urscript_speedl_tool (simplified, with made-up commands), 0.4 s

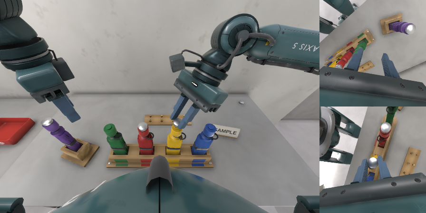R 51 246 195, -39 89 -22, -50 0 87, 26. L -221 207 195, 0 100 -1, -68 1 73, 48. Base. Head 0 45. Camera 498, 0 71 71, 100 0 0

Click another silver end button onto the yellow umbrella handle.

right: speedl(in_tool([-0.002, 0.000, 0.005, 0.00, 0.00, 0.00]), a=5)
right: rq_move(255)
left: speedl(in_tool([0.000, 0.000, 0.000, 0.00, 0.00, 0.00]), a=5)
left: rq_move(143)
set_base([0.000, 0.000, 0.000])
set_head([0.00, 0.00])
